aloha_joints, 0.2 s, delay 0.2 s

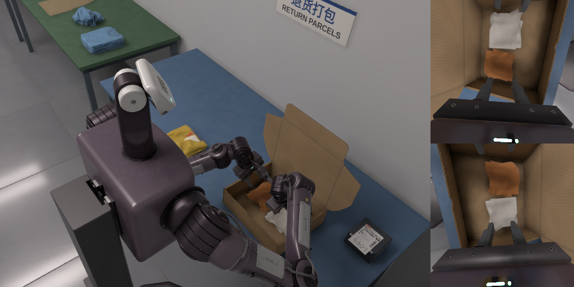R joints 40 36 -49 97 -73 -46 32, 527 -123 950, 36 13 -92, 93 -3 36, 36. L joints 9 -4 -22 98 -3 -85 -67, 533 30 952, 35 -15 -93, -94 2 -35, 42. Torso joints 849. Base. Camera -195 -558 2042, 47 54 -70, 78 -63 4
[0.157, -0.065, -0.382, 1.709, -0.059, -1.489, -1.176, 0.38, 0.698, 0.623, -0.863, 1.700, -1.277, -0.803, 0.564, 0.33, 0.849, 0.000, 0.000, 0.000]

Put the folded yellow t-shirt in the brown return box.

[0.177, -0.093, -0.358, 1.760, -0.067, -1.582, -1.190, 0.38, 0.809, 0.647, -0.921, 1.742, -1.379, -0.732, 0.712, 0.33, 0.848, 0.000, 0.000, 0.000]
